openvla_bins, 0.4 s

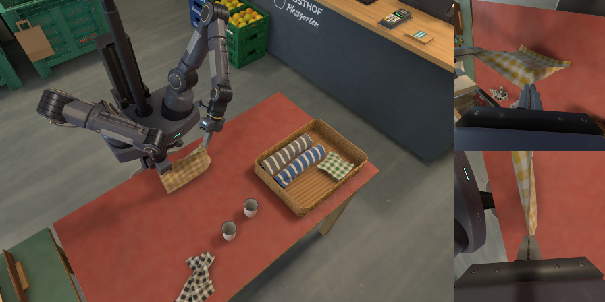R -261 76 1198, -8 49 87, 59 73 -35, 2. L -88 -32 1258, -30 85 44, 55 -22 80, 2. Base. Camera 1216, -1 -59 -80

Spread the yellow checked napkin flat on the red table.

141 152 134 138 122 133 6 141 154 133 133 126 131 7 128 128 128
